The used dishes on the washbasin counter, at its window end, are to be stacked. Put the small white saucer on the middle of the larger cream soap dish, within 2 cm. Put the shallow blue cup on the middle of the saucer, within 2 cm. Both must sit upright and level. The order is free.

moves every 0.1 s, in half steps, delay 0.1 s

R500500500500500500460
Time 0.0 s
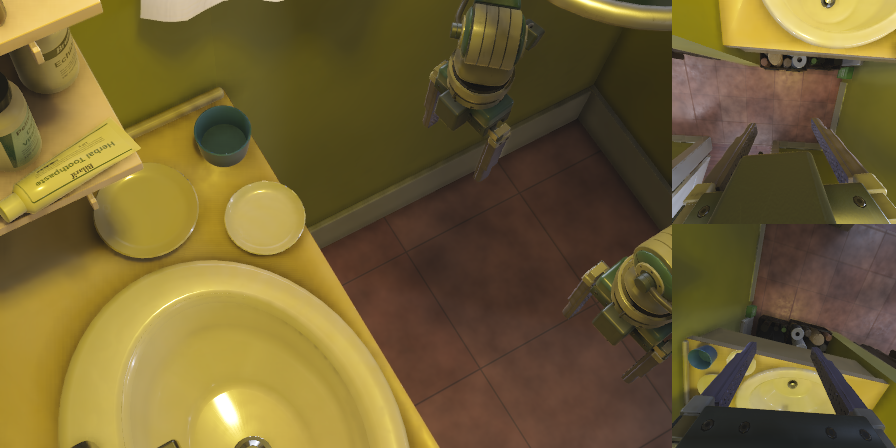C566 R551779397500600500564500423080e565713451 L587770335500600500436500577080e622713292

R484498498504494506460
R462494495510484514460
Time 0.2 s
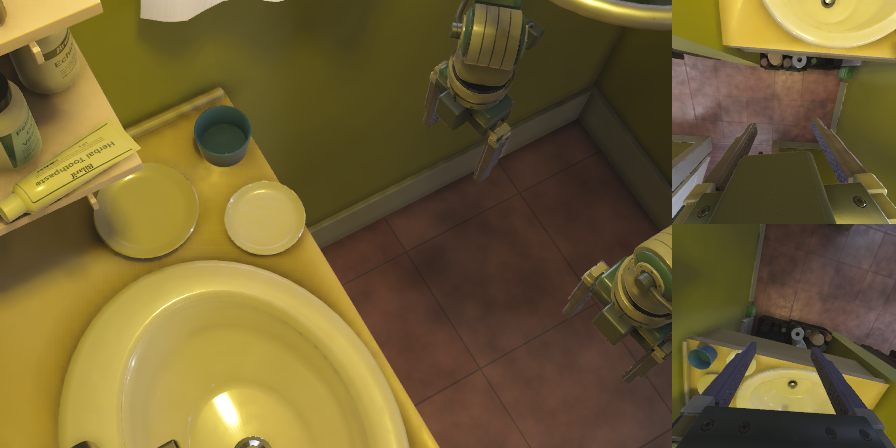C566 R551779397500600500564500423079e565713451 L587770335500600500436500577080e622713292

R439488491514476522460
R429486490515472524460
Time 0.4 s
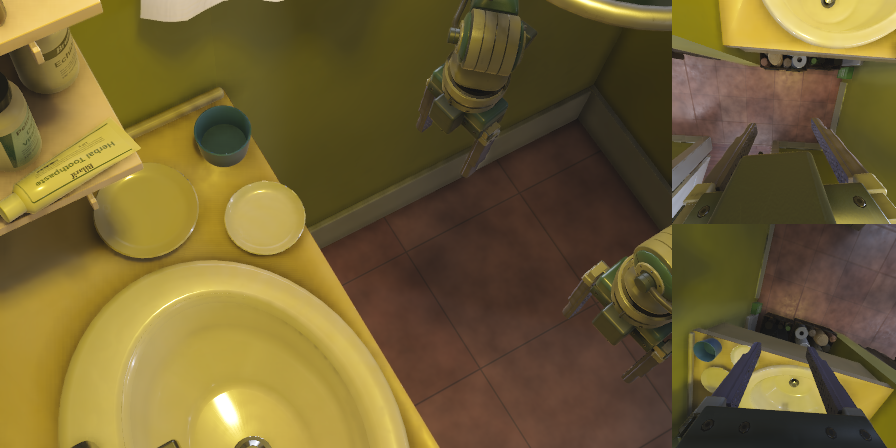C566 R547779396494600504568507427061e564714449 L587770335500600500436500577080e622713292

R427484491517470525460
R425484490518470526500
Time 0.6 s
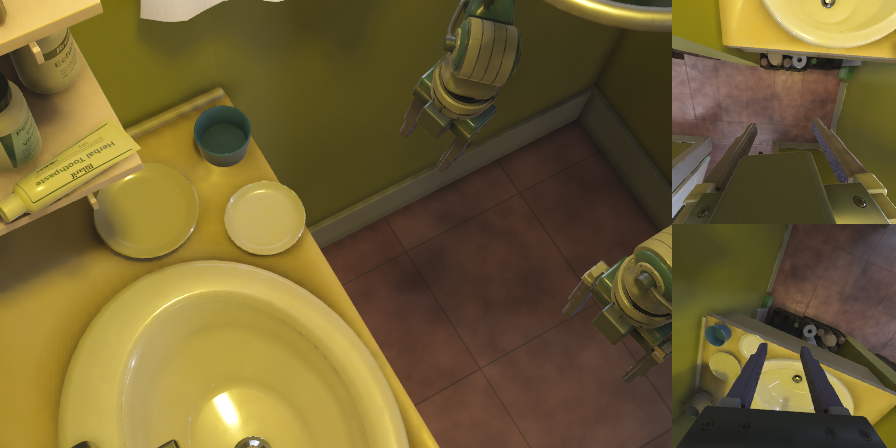C566 R540777396486599508574516435043e562716446 L587770335500600500436500577080e622713292

R425484490518470528500
R426486488518470528500
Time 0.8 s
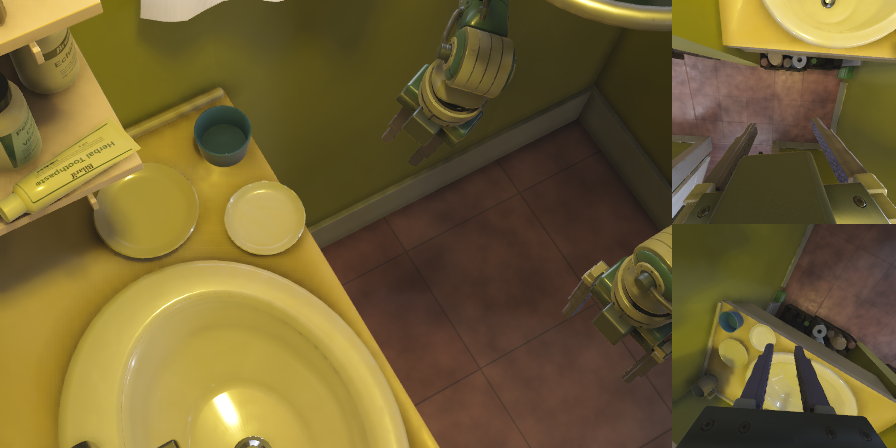C566 R533776395477597512578526443025e560718443 L587770335500600500436500577080e622713292

R426484488518470528500
R426484487516470527500
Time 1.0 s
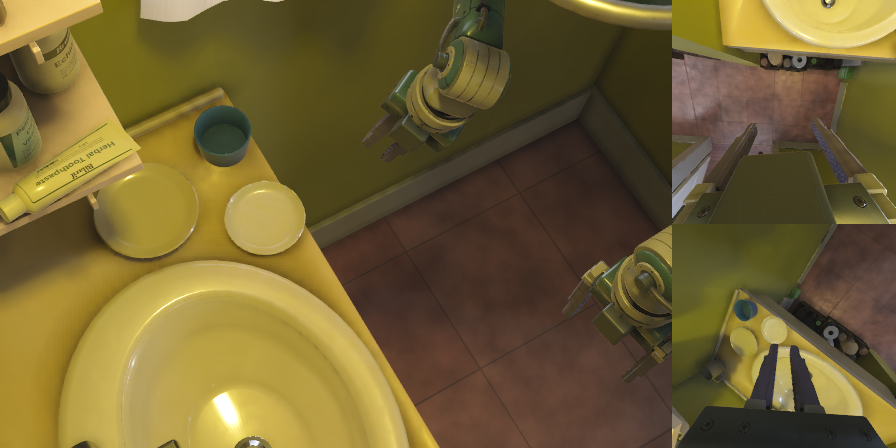C566 R526775394467593515581536453017e558719440 L587770335500600500436500577080e622713292

R429484490517472525500
R438486491515474522500
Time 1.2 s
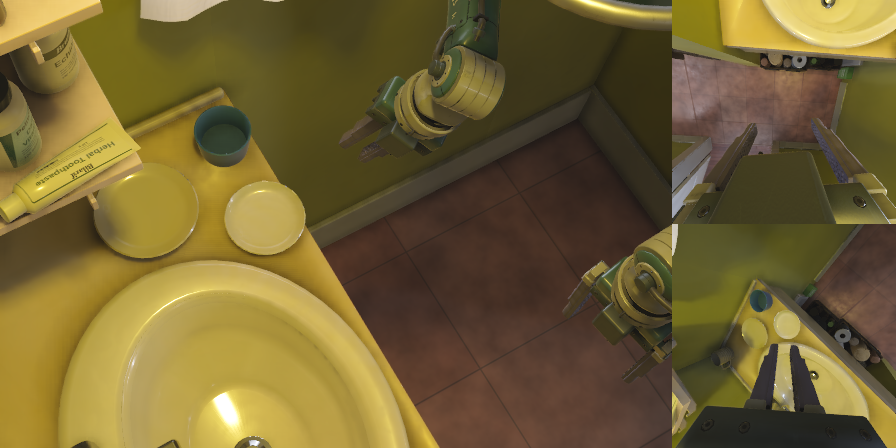C566 R519773392458589516581545463017e557720437 L587770335500600500436500577080e622713292

R455488490511482517500
hold
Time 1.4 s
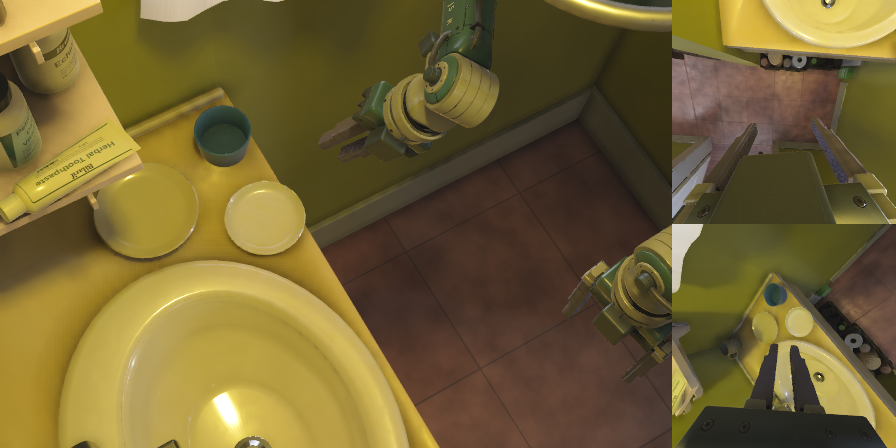C566 R513772392450585517581552472017e556720436 L587770335500600500436500577080e622713292

R494498498501496503500
hold
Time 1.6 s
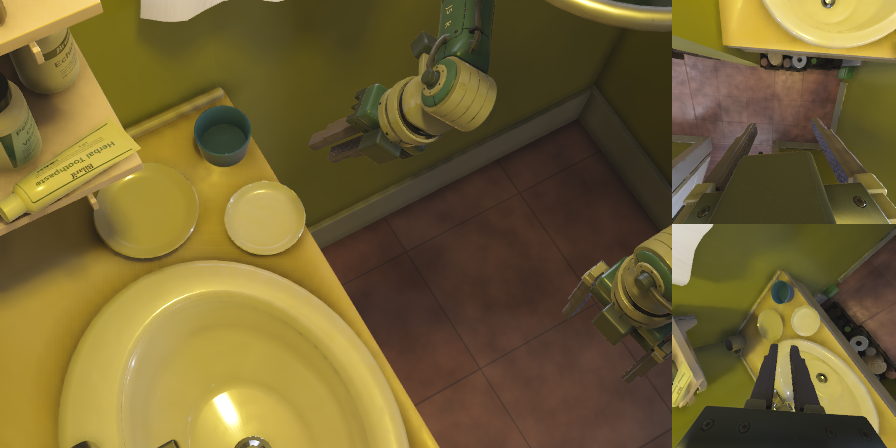C566 R512771391448584517580554475017e556720435 L587770335500600500436500577080e622713292

hold
hold
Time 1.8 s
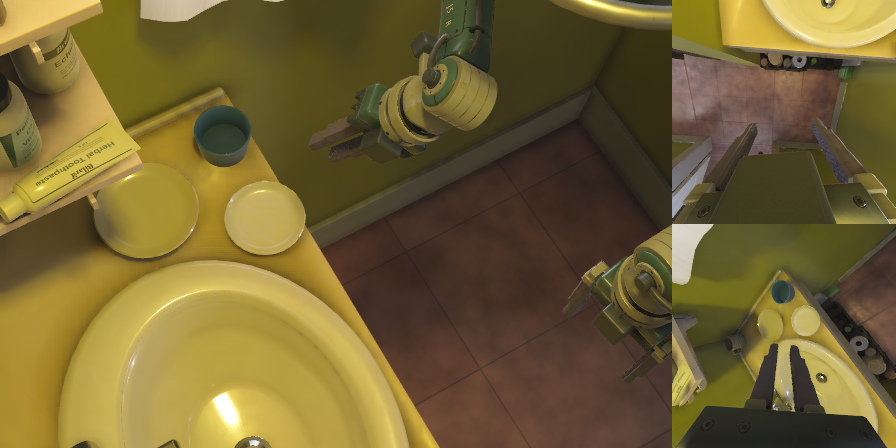C566 R512771391448584516580554476017e556720435 L587770335500600500436500577080e622713292

R500506500e500506500 L500506500e500506500
R499516502e500516500 L500516500e500516500
R500528500e500528500 L500528500e500528500
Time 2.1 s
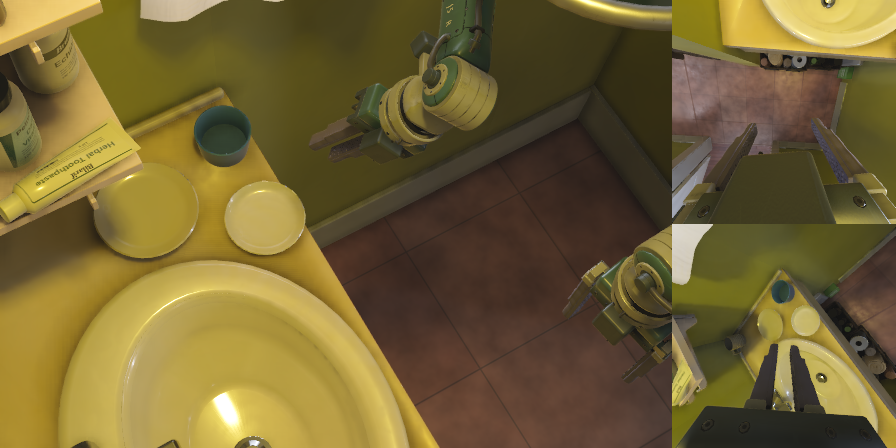C566 R512771391448584516580555476017e556720435 L587770335500600500436500577080e623714292

R500538500e500538500 L500538500e500538500
R500548500e500546500 L500548500e500546500
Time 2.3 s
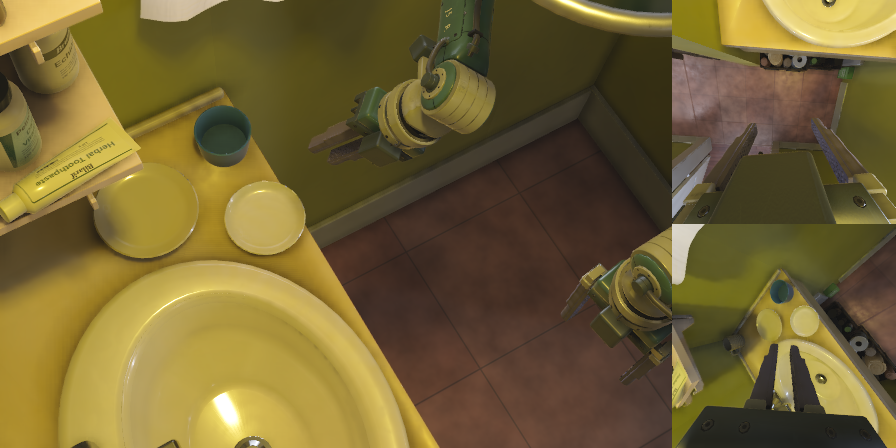C566 R512774391448584516580554475017e556722435 L587773335500600500436500577080e623716292

R500560500e502554501 L500558500e502554501
R500560500e503554499 L500560500e502554501
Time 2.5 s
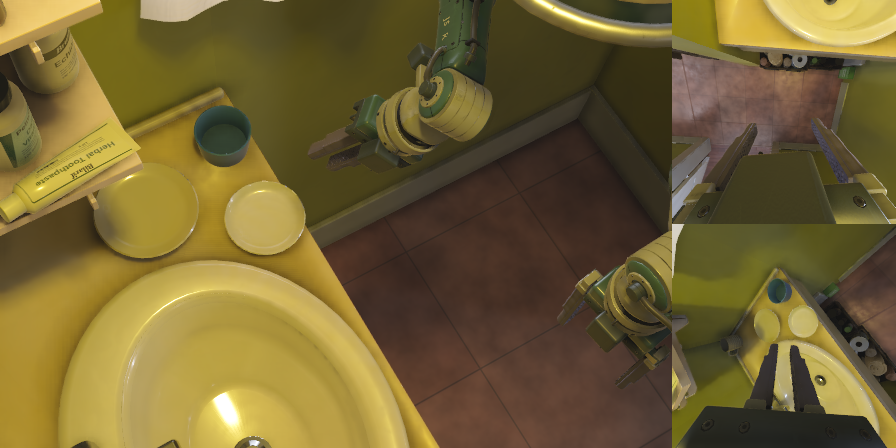C566 R512778391448584516580554475017e556727435 L587777335500600500436500577080e623720292

R500554500e503550499 L500554500e502552501
R500546500e500546500 L500546500e500546500
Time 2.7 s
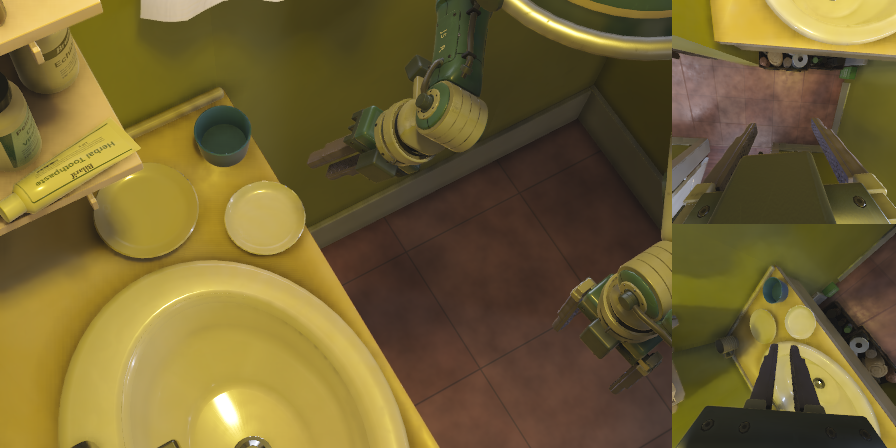C566 R512784391448584516580554475017e556732435 L587783335500600500436500577080e623726292

R500544500e500544500 L500544500e500546500
R500542500e500544500 L500542500e500544500
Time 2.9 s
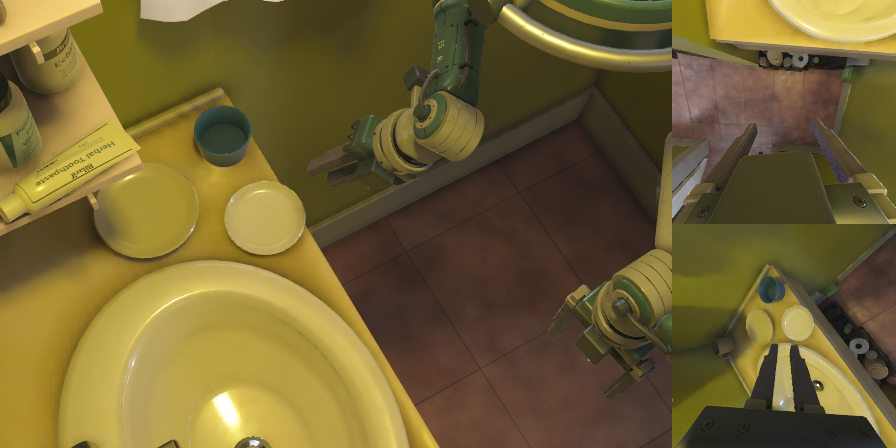C566 R512789391448584516580554475017e556736435 L587788335500600500436500577080e623730292

R500542500e500544500 L500542500e500544500
R500544500e500546500 L500544500e500544500
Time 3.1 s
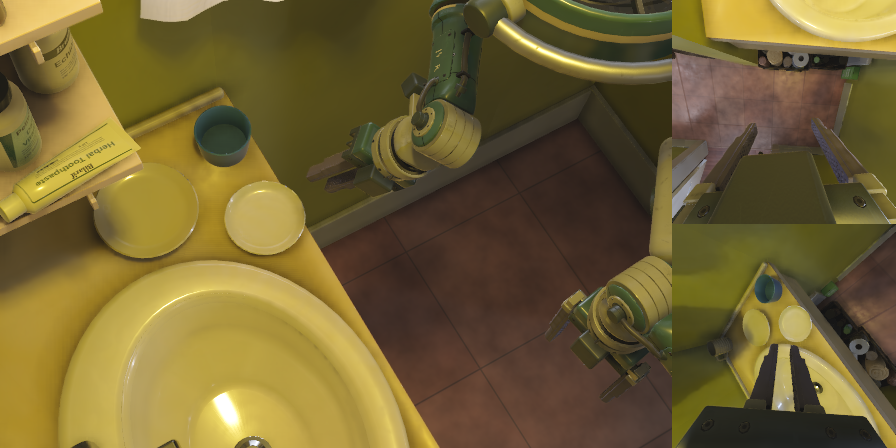C566 R512793391448584516580554475017e556740435 L587792335500600500436500577080e623734292

R500546500e500546500 L500546500e500546500
R500548500e500546500 L500548500e500546500
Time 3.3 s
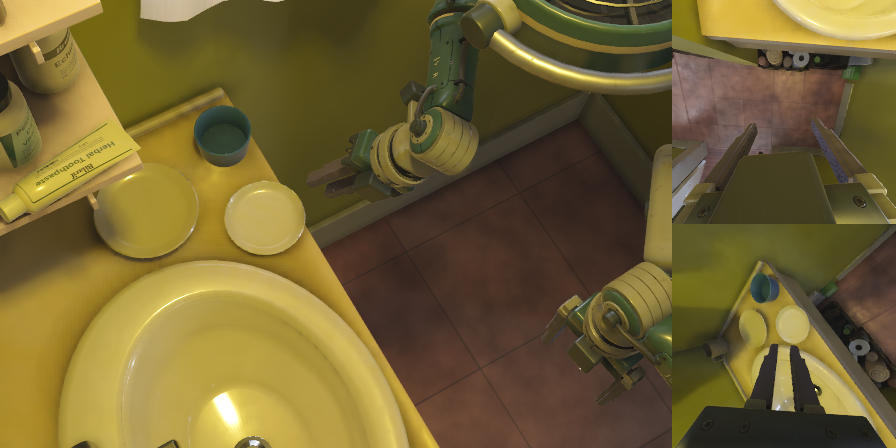C566 R512797391448584516580554475017e556745435 L587796335500600500436500577080e623739292

R500544500e500544500 L500544500e500544500
R500542500e500544500 L500542500e500544500
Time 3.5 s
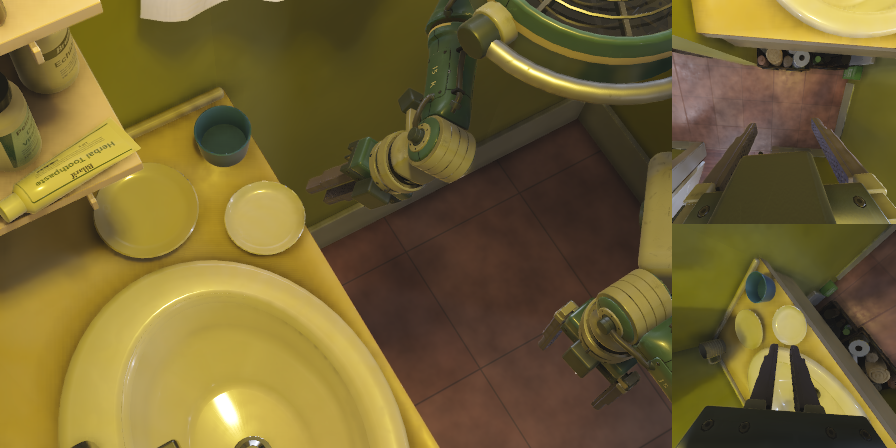C566 R512802391448584516580554475017e556749435 L587801335500600500436500577080e623743292

R500542500e500544500 L500544500e500544500
R500546500e500544500 L500546500e500544500
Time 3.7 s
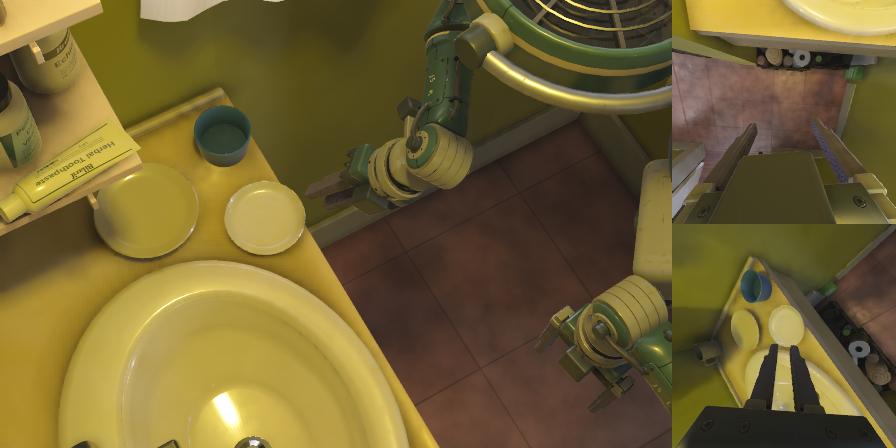C566 R512806391448584516580554475017e556753435 L587805335500600500436500577080e623747292

R500544500e498544499 L500544500e500544500
R500544500e498544499 L500544500e500544500
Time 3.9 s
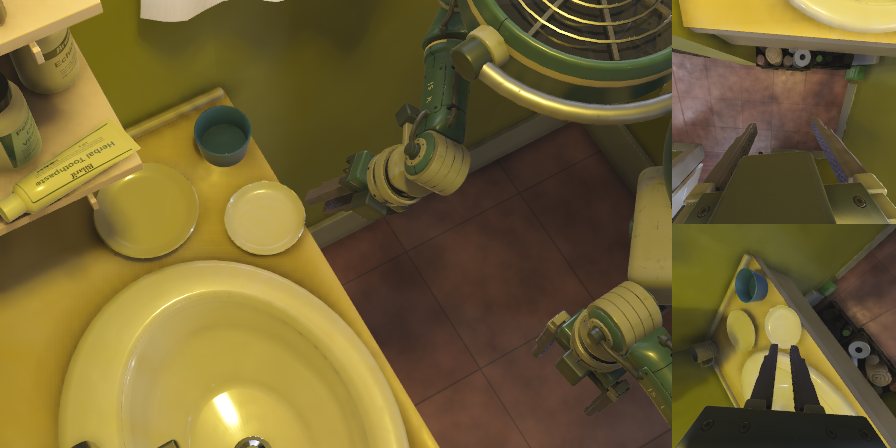C566 R512810391448584516580554475017e556758435 L587809335500600500436500577080e623751292

R500544500e500546500 L500544500e500546500
R500546500e500546500 L500546500e500546500
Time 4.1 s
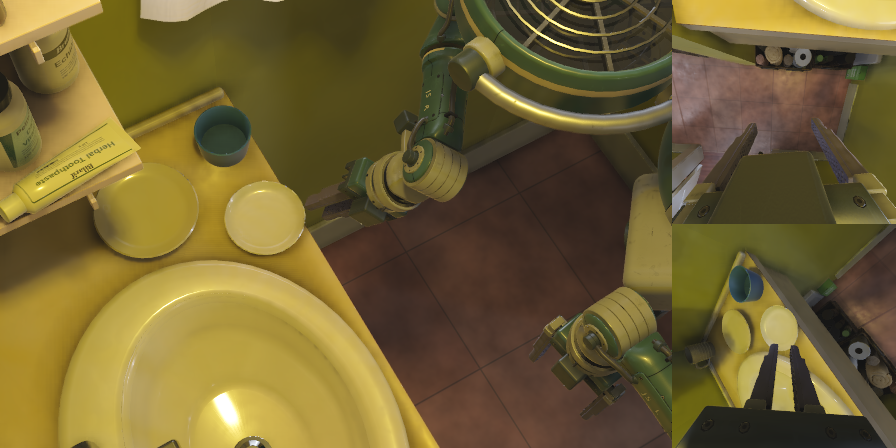C566 R512814391448584516580554475017e556762435 L587813335500600500436500577080e623756292

R500546500e500546500 L500546500e500546500
R500544500e500546500 L500544500e500544500
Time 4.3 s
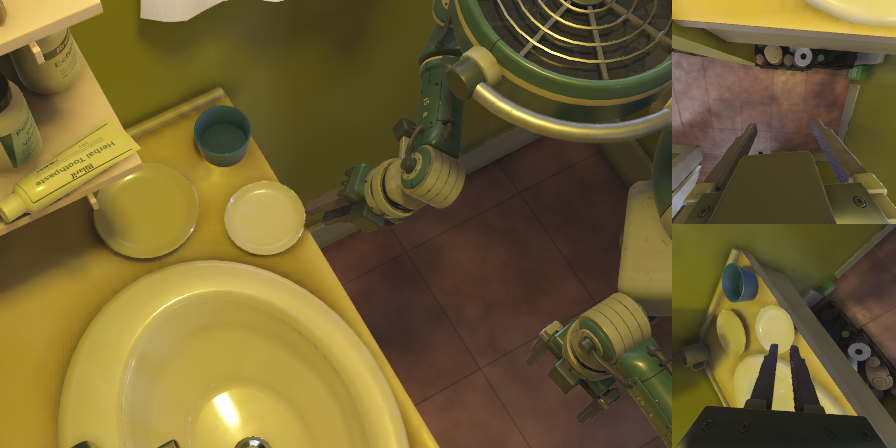C566 R512819391448584516580554475017e556766435 L587818335500600500436500577080e623760292

R500538500e497542501 L500536500e498540499
R500526500e497536501 L500526500e496534499
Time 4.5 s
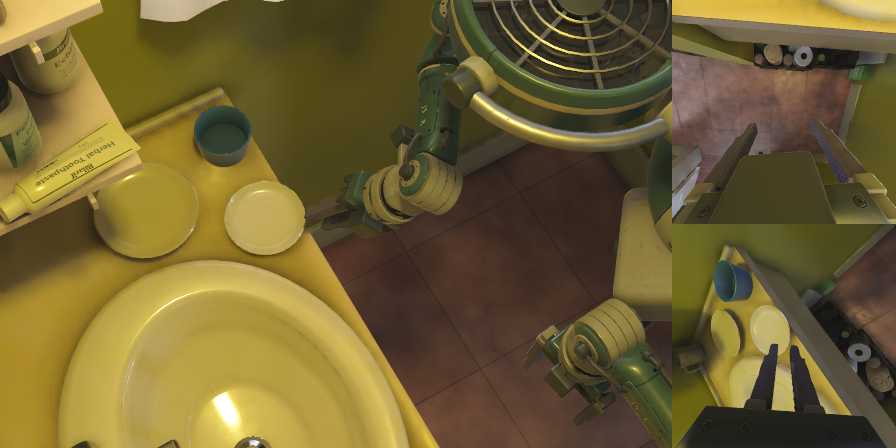C566 R512823391448584516580554475017e556771435 L587822335500600500436500577080e623764292

R500514500 L500514500
hold
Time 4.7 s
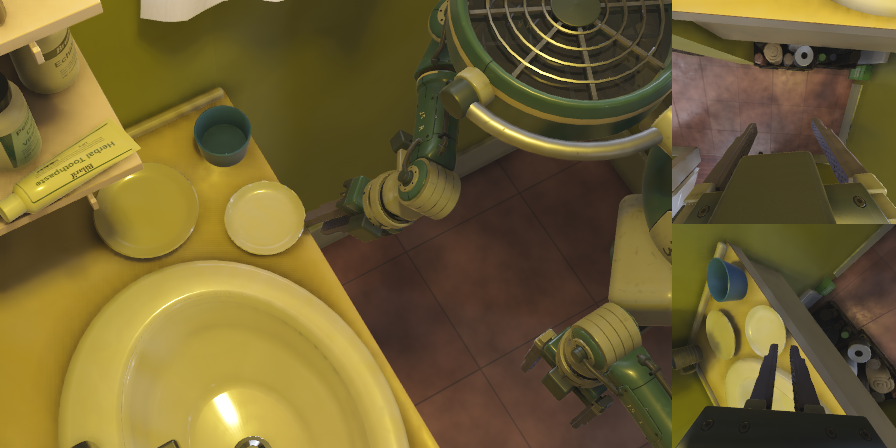C566 R512826391448584516580554475017e556774435 L587825335500600500436500577080e623768292

L500502500
hold
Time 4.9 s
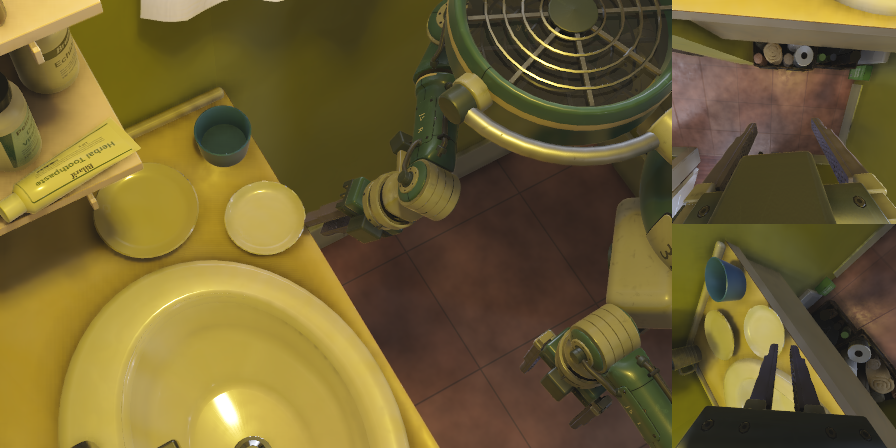C566 R512826391448584516580554475017e556775436 L587825335500600500436500577080e622769292

hold
hold
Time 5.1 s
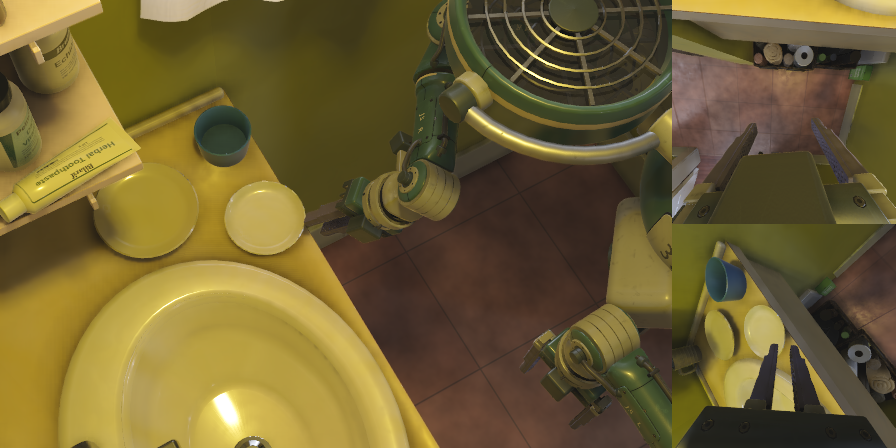C566 R512826391448584516580554475017e556775436 L587826335500600500436500577080e623769292

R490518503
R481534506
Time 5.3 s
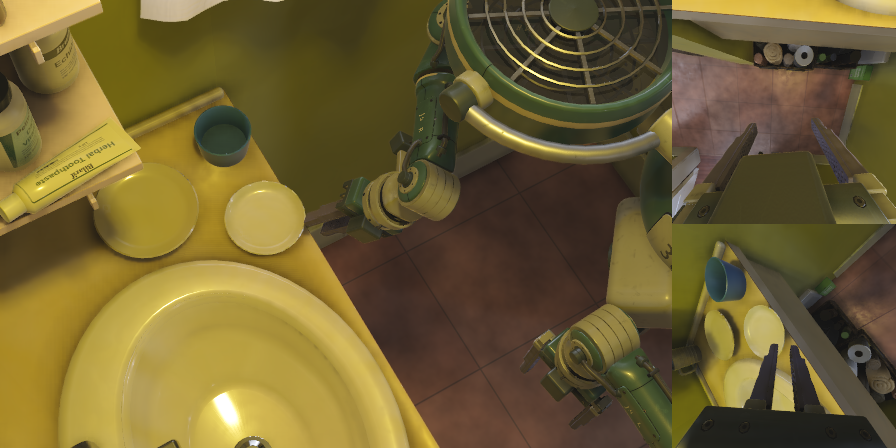C566 R512827391448584516580554475017e556775436 L587826335500600500436500577080e623769292

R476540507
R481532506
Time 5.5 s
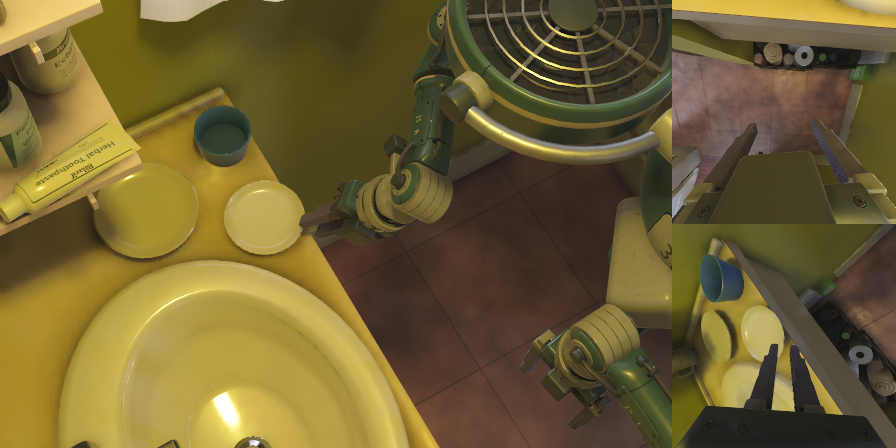C566 R509830392448584517580554475017e556776435 L587826335500600500436500577080e623769292

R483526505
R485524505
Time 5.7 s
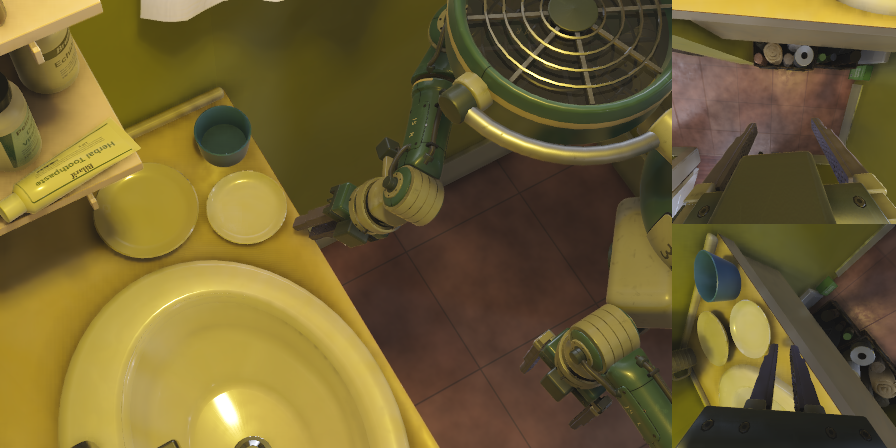C566 R508833392448584516580554475017e556777435 L587826335500600500436500577080e623769292

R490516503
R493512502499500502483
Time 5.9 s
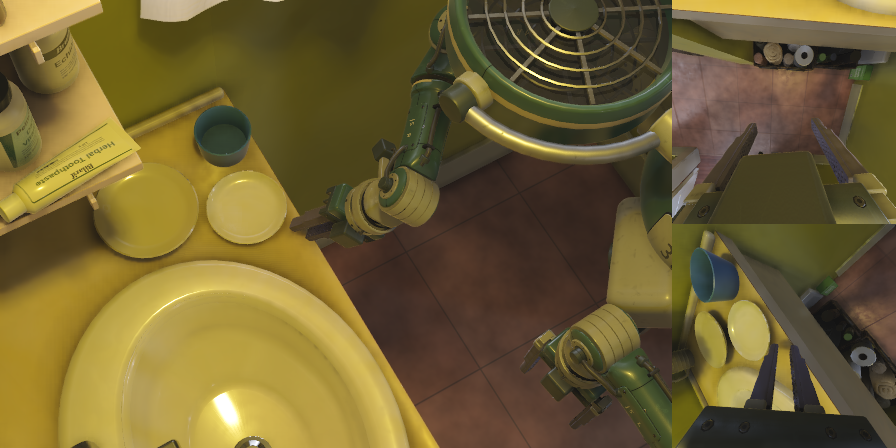C566 R507834393448584516580554475017e557777435 L587826335500600500436500577080e623769292

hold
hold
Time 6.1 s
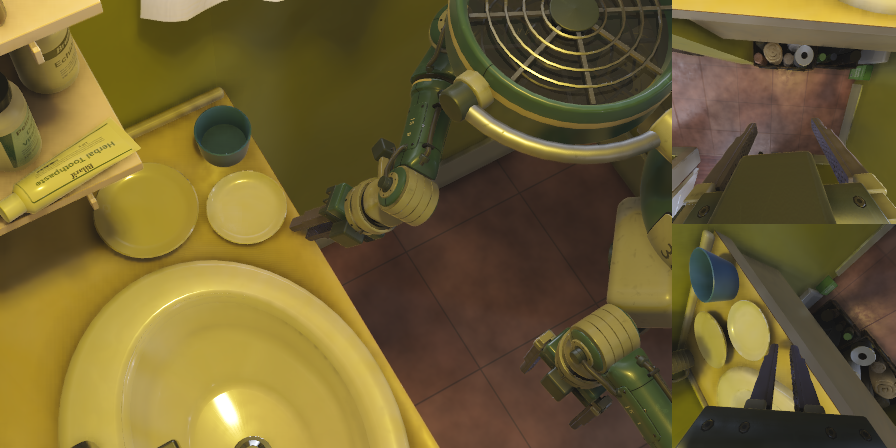C566 R507834393448584516580554475017e557777435 L587826335500600500436500577080e623769292

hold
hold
